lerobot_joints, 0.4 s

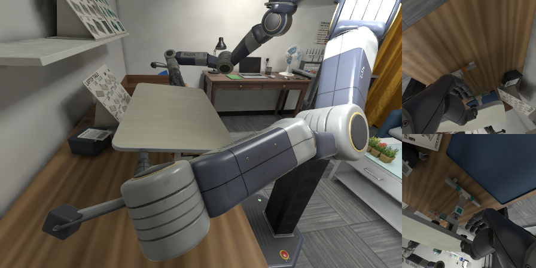R joints 42 53 -43 43 85 -111 76, 509 -229 1035, -17 98 6, -6 5 -100, 28, tips 17 26 123, 21 69 125, 4 69 125, -13 70 122, -28 71 109. L joints 50 56 -37 37 82 -101 82, 559 343 1040, 27 -96 1, 5 2 100, 31, tips 15 -24 125, 21 -69 125, 4 -69 125, -13 -70 121, -28 -72 109. Torso joints 709. Base. Camera 482 657 1298, -11 -86 -51, -99 9 5
{"right_j1.pos": 42.2, "right_j2.pos": 52.7, "right_j3.pos": -42.6, "right_j4.pos": 42.9, "right_j5.pos": 85.1, "right_j6.pos": -110.6, "right_j7.pos": 75.7, "right_grip.pos": 29, "right_thumb_x.pos": 16.5, "right_thumb_y.pos": 25.9, "right_thumb_z.pos": 123.3, "right_index_x.pos": 21.3, "right_index_y.pos": 69.0, "right_index_z.pos": 125.3, "right_middle_x.pos": 4.2, "right_middle_y.pos": 69.4, "right_middle_z.pos": 125.1, "right_ring_x.pos": -12.6, "right_ring_y.pos": 70.3, "right_ring_z.pos": 121.9, "right_little_x.pos": -27.9, "right_little_y.pos": 71.4, "right_little_z.pos": 109.4, "left_j1.pos": 50.4, "left_j2.pos": 56.5, "left_j3.pos": -37.2, "left_j4.pos": 36.9, "left_j5.pos": 82.4, "left_j6.pos": -101.2, "left_j7.pos": 82.3, "left_grip.pos": 32, "left_thumb_x.pos": 14.7, "left_thumb_y.pos": -23.7, "left_thumb_z.pos": 124.5, "left_index_x.pos": 20.8, "left_index_y.pos": -69.0, "left_index_z.pos": 125.0, "left_middle_x.pos": 4.0, "left_middle_y.pos": -69.3, "left_middle_z.pos": 125.2, "left_ring_x.pos": -12.6, "left_ring_y.pos": -70.1, "left_ring_z.pos": 121.4, "left_little_x.pos": -27.8, "left_little_y.pos": -72.0, "left_little_z.pos": 109.2, "t1.pos": 708.8, "forward.pos": 0.0, "left.pos": 0.0, "turn_left.pos": 0.0}

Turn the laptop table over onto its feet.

{"right_j1.pos": 43.1, "right_j2.pos": 63.2, "right_j3.pos": -45.3, "right_j4.pos": 30.5, "right_j5.pos": 89.3, "right_j6.pos": -115.3, "right_j7.pos": 69.5, "right_grip.pos": 31, "right_thumb_x.pos": 15.5, "right_thumb_y.pos": 24.9, "right_thumb_z.pos": 124.3, "right_index_x.pos": 21.3, "right_index_y.pos": 69.2, "right_index_z.pos": 125.3, "right_middle_x.pos": 4.2, "right_middle_y.pos": 69.5, "right_middle_z.pos": 125.1, "right_ring_x.pos": -12.6, "right_ring_y.pos": 70.3, "right_ring_z.pos": 121.9, "right_little_x.pos": -27.9, "right_little_y.pos": 71.1, "right_little_z.pos": 109.4, "left_j1.pos": 53.0, "left_j2.pos": 64.2, "left_j3.pos": -35.7, "left_j4.pos": 28.8, "left_j5.pos": 82.5, "left_j6.pos": -107.6, "left_j7.pos": 78.1, "left_grip.pos": 32, "left_thumb_x.pos": 14.9, "left_thumb_y.pos": -23.8, "left_thumb_z.pos": 124.6, "left_index_x.pos": 20.7, "left_index_y.pos": -68.6, "left_index_z.pos": 125.1, "left_middle_x.pos": 4.1, "left_middle_y.pos": -69.9, "left_middle_z.pos": 125.1, "left_ring_x.pos": -12.6, "left_ring_y.pos": -70.0, "left_ring_z.pos": 121.4, "left_little_x.pos": -27.9, "left_little_y.pos": -72.1, "left_little_z.pos": 109.2, "t1.pos": 707.4, "forward.pos": 0.0, "left.pos": 0.1, "turn_left.pos": 0.0}
